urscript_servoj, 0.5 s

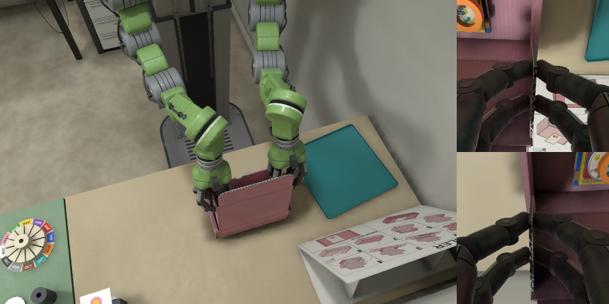R joints -12 7 54 66 118 142 45, 600 -117 952, 30 -4 -95, 4 100 -3, 0, tips 19 -7 146, 18 6 146, -18 6 146, -18 -7 146. L joints -16 12 47 69 114 145 45, 602 85 953, 30 4 -95, -3 100 3, 0, tips 18 7 146, 18 -6 146, -18 -8 146, -18 6 146. Torso joints 670. Base. Camera 925 -188 1826, -46 15 -88, 30 95 1
servoj([-0.2029, 0.1154, 0.9470, 1.1551, 2.0649, 2.4790, 0.7917]) # right
rq_move(255) # right
set_thumb([0.019, -0.007, 0.146]) # right
set_index([0.018, 0.006, 0.146]) # right
set_middle([-0.018, 0.006, 0.146]) # right
set_ring([-0.018, -0.007, 0.146]) # right
servoj([-0.2713, 0.2039, 0.8232, 1.2079, 1.9978, 2.5350, 0.7914]) # left
rq_move(255) # left
set_thumb([0.018, 0.007, 0.146]) # left
set_index([0.018, -0.006, 0.146]) # left
set_middle([-0.018, -0.008, 0.146]) # left
set_ring([-0.018, 0.006, 0.146]) # left
set_torso([0.670])
set_base([0.000, 0.000, 0.0000])

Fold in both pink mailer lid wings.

servoj([-0.2728, -0.2277, 0.7014, 1.7560, 2.3209, 1.8926, 1.2176]) # right
rq_move(254) # right
set_thumb([0.019, 0.009, 0.137]) # right
set_index([0.018, -0.016, 0.134]) # right
set_middle([-0.018, -0.019, 0.132]) # right
set_ring([-0.018, 0.014, 0.134]) # right
servoj([-0.3632, -0.1261, 0.5806, 1.7948, 2.2371, 1.9408, 1.2485]) # left
set_thumb([0.019, -0.009, 0.138]) # left
set_index([0.018, 0.016, 0.134]) # left
set_middle([-0.018, 0.016, 0.133]) # left
set_ring([-0.018, -0.015, 0.134]) # left
set_base([0.000, 0.000, 0.0003])
